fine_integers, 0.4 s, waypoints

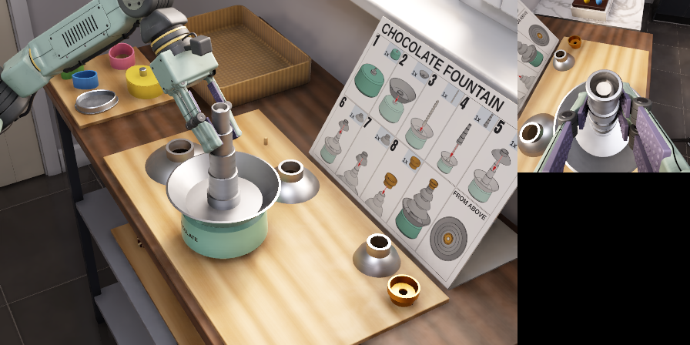R 700 -169 1079, 0 -71 -70, -100 0 0, 34. Base. Camera 95 -932 1767, 52 58 -62, 74 -67 0
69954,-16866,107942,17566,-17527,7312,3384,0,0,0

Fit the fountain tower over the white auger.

69955,-16901,107915,17582,-17534,7340,5505,5,30,2
